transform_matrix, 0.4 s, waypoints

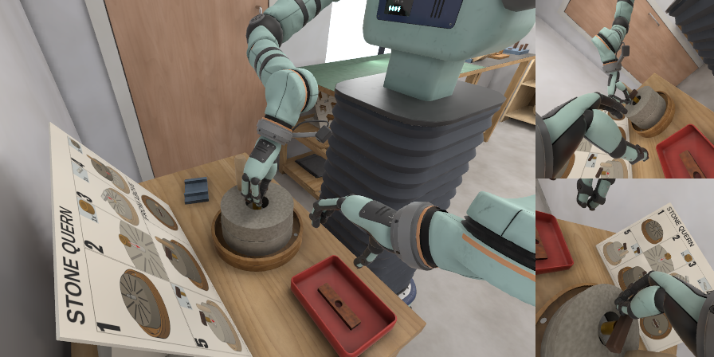R 488 70 927, 0 -9 -100, 93 37 -3, 0, tips 13 41 103, 18 45 106, 3 38 103. L 455 249 966, 6 -34 -94, -16 92 -35, 64, tips 13 -1 105, 18 -77 106, 3 -78 106. Base. Camera 681 425 1262, -42 -70 -58, -86 51 1
right matrix: -0.373 0.928 0.000 0.488 0.924 0.371 -0.090 0.070 -0.083 -0.034 -0.996 0.927; gripper: 0.000; thumb: 0.013 0.041 0.103; index: 0.018 0.045 0.106; middle: 0.003 0.038 0.103
left matrix: -0.985 -0.160 0.059 0.455 -0.171 0.925 -0.340 0.249 -0.001 -0.345 -0.938 0.966; gripper: 0.064; thumb: 0.013 -0.001 0.105; index: 0.018 -0.077 0.106; middle: 0.003 -0.078 0.106
base: 0.000 0.000 0.000

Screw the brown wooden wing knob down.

right matrix: -0.373 0.928 0.005 0.495 0.924 0.372 -0.086 0.067 -0.081 -0.027 -0.996 0.928; thumb: 0.013 0.040 0.103; index: 0.018 0.043 0.105; middle: 0.003 0.041 0.104
left matrix: -0.985 -0.160 0.060 0.454 -0.171 0.925 -0.339 0.248 -0.002 -0.345 -0.939 0.967; index: 0.018 -0.078 0.106; middle: 0.004 -0.077 0.106
